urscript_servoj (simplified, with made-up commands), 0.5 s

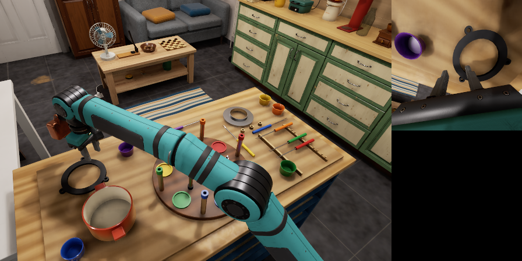R joints -28 38 50 0 92 -6, 896 454 72, 0 0 -100, -56 83 0, 40. Camera 223 486 726, 59 -43 -68, -57 -82 3
servoj([-0.4973, 0.6597, 0.8652, 0.0029, 1.6114, -0.0994])
rq_move(161)

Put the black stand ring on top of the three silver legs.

servoj([-0.4978, 0.6495, 0.9626, 0.0005, 1.5217, -0.1034])
